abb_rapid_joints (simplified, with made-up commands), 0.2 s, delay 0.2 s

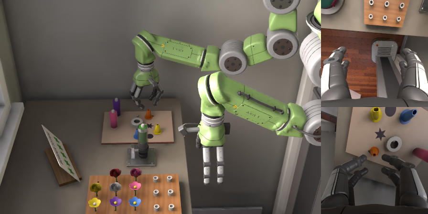R joints 15 -10 58 52 135 126 100, 495 -307 71, 0 1 -100, 94 35 0, 34, tips 18 -25 147, 18 25 147, -18 25 146, -18 -25 146. L joints -5 -61 95 83 108 162 -158, 346 176 207, 0 0 -100, 0 -100 0, 126, tips 18 74 147, 18 -74 147, -18 -74 147, -18 74 147. Torso joints 743. Base. Camera 574 1171 1168, -7 -79 -60, -100 8 0
T_ROB_R: MoveAbsJ [14.8,-9.6,58.4,52.3,135.4,126.5,100.2], v10, fine, tool0;
T_ROB_R: g_MoveTo 33.7;
T_ROB_R: Set_thumb [18.4,-25.1,146.7];
T_ROB_R: Set_index [18.4,24.7,146.7];
T_ROB_R: Set_middle [-18.4,24.5,146.3];
T_ROB_R: Set_ring [-18.4,-24.8,146.3];
T_ROB_L: MoveAbsJ [-4.6,-60.8,95.4,83.0,107.6,162.0,-157.8], v10, fine, tool0;
T_ROB_L: g_MoveTo 126.1;
T_ROB_L: Set_thumb [18.4,74.0,146.6];
T_ROB_L: Set_index [18.4,-74.1,146.5];
T_ROB_L: Set_middle [-18.4,-74.1,146.5];
T_ROB_L: Set_ring [-18.4,74.1,146.5];
Set_torso [743.3];
Set_base [0.0,0.0,0.0];

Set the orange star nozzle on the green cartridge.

T_ROB_R: MoveAbsJ [15.0,-9.3,57.3,52.6,136.1,125.4,101.3], v30, fine, tool0;
T_ROB_R: g_MoveTo 33.9;
T_ROB_R: Set_index [18.4,24.9,146.2];
T_ROB_R: Set_middle [-18.4,24.4,146.0];
T_ROB_R: Set_ring [-18.4,-25.1,146.3];
Set_base [-0.1,0.0,0.0];
